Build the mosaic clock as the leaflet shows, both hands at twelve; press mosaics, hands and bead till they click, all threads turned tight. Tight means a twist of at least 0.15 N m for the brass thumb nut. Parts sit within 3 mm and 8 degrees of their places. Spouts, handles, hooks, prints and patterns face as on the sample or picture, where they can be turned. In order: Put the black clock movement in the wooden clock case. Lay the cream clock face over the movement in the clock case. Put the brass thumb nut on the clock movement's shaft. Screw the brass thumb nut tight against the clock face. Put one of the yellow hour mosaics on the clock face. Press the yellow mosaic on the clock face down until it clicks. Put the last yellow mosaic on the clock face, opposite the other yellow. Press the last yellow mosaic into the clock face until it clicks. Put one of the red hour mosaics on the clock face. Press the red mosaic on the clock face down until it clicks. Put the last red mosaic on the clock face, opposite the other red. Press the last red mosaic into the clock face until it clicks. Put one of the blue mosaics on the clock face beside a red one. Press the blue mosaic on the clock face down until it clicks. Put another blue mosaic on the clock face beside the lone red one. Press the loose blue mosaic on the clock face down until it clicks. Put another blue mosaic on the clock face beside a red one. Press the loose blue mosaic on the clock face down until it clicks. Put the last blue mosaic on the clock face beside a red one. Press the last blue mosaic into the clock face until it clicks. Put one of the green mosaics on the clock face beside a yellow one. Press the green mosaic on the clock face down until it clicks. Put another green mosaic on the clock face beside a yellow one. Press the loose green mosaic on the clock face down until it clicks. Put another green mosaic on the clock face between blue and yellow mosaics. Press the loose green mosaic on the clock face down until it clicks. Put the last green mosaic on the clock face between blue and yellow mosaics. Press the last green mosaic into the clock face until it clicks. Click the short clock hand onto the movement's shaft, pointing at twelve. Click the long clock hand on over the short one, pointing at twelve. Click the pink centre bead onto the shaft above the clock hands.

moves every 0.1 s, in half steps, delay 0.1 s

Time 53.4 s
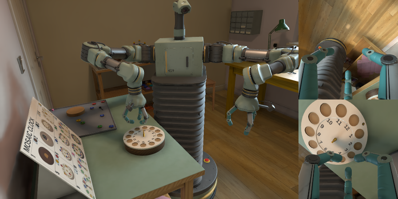C522 R482617473500600499427500568033t500475633i521512633m479512633e432538515 L602621458492600504498504400080t500548647i542476647m459476647e667556494

R336502556501478502500 L458496497502494506500
R339502556501476502500 L458496497504494507500
R339502556500476500500 L458496497504494507500
R339502556500478500500 L458498497504494507500
